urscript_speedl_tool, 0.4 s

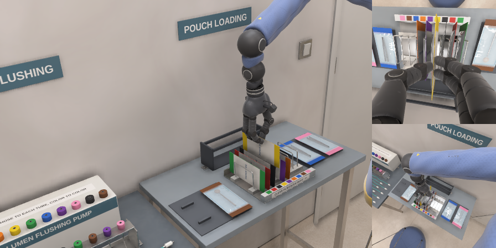R 227 673 1239, 11 99 8, -82 14 -56, 0, tips 0 -12 176, 15 9 177, -15 9 177. Base. Camera 859, -3 44 90, 100 6 0

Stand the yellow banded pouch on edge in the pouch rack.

speedl(in_tool([0.003, 0.000, 0.101, 0.03, -0.01, 0.00]), a=5)
rq_move(255)
set_thumb([0.000, 0.002, -0.003])
set_index([0.000, 0.000, 0.000])
set_middle([0.000, 0.000, 0.000])
set_base([0.000, 0.000, 0.000])
